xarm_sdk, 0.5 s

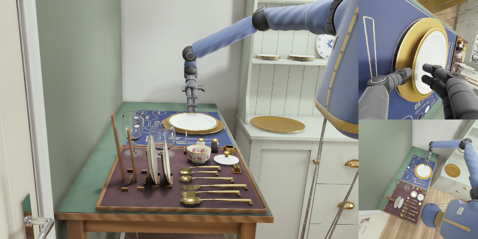R 675 -599 54, -14 68 -72, -14 70 70, 23, tips 0 -26 177, 15 19 178, -15 19 178. Base. Camera 474 1110 510, 15 -95 -28, -99 -16 3
arm.set_servo_cartesian([674.6, -599.4, 54.4, 135.7, -0.3, -168.8])
arm.set_gripper_position(126)
arm.move_thumb(0.0, -26.1, 177.4)
arm.move_index(15.2, 19.0, 177.8)
arm.move_middle(-15.2, 18.7, 177.5)
base.move(0.0, 0.0, 0.0)

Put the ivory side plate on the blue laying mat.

arm.set_servo_cartesian([680.1, -598.2, 95.1, 137.3, -0.3, -166.2])
arm.set_gripper_position(128)
arm.move_thumb(0.0, -24.0, 176.6)
arm.move_index(15.2, 22.0, 177.9)
arm.move_middle(-15.2, 21.8, 177.8)
